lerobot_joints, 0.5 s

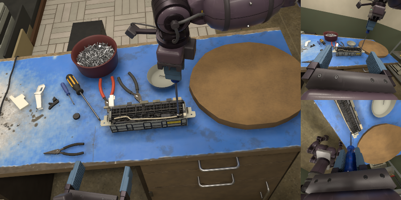R joints 84 65 -70 96 -90 86 22, 655 -247 262, 1 0 -100, 47 -88 0, 24. L joints 36 39 -36 112 -119 14 -13, 609 37 235, 55 -84 -1, -84 -55 0, 94. Torso joints 215. Camera 329 103 801, 47 -37 -80, -73 -67 -11
{"right_j1.pos": 84.0, "right_j2.pos": 64.7, "right_j3.pos": -69.5, "right_j4.pos": 96.0, "right_j5.pos": -89.6, "right_j6.pos": 85.8, "right_j7.pos": 21.5, "right_grip.pos": 26, "left_j1.pos": 35.8, "left_j2.pos": 39.4, "left_j3.pos": -36.1, "left_j4.pos": 112.2, "left_j5.pos": -119.5, "left_j6.pos": 14.1, "left_j7.pos": -12.8, "left_grip.pos": 100, "t1.pos": 214.8}

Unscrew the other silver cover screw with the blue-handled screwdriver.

{"right_j1.pos": 83.9, "right_j2.pos": 64.8, "right_j3.pos": -69.7, "right_j4.pos": 95.4, "right_j5.pos": -89.3, "right_j6.pos": 85.5, "right_j7.pos": 82.7, "right_grip.pos": 0, "left_j1.pos": 35.8, "left_j2.pos": 39.5, "left_j3.pos": -36.4, "left_j4.pos": 112.1, "left_j5.pos": -119.3, "left_j6.pos": 13.9, "left_j7.pos": -13.0, "left_grip.pos": 100, "t1.pos": 215.6}
